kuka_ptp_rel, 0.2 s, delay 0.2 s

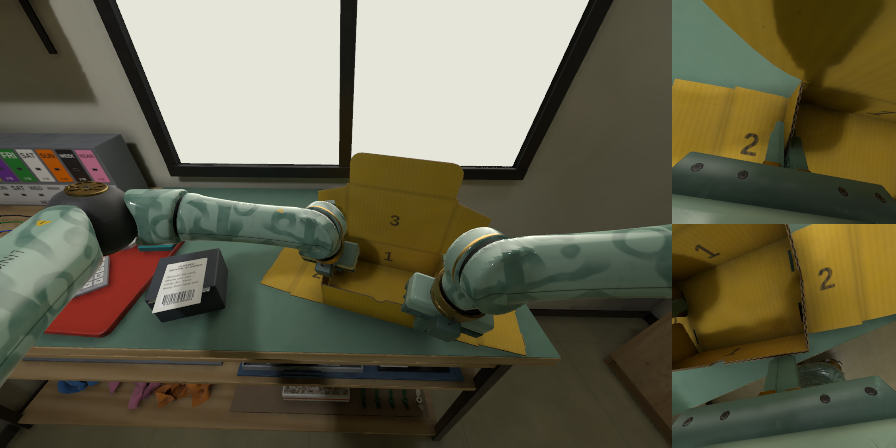R joints 121 28 -115 119 98 -70 118, 484 -65 52, 24 15 -96, -5 -98 -17, 0. L joints 101 32 -100 102 80 -82 98, 608 116 18, 47 -4 -88, -8 -100 0, 3. Torso joints 193. Base. Head 14 38. Camera 216 21 458, 76 19 -62, 24 -97 0

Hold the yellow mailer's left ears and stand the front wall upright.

R: PTP_REL {A1 0.26, A2 6.43, A3 -1.45, A4 3.74, A5 -1.68, A6 0.10, A7 -2.54}
R: GRIP(4.1)
L: PTP_REL {A1 -0.06, A2 0.02, A3 0.04, A4 -0.11, A5 -0.02, A6 0.10, A7 -0.14}
L: GRIP(4.4)
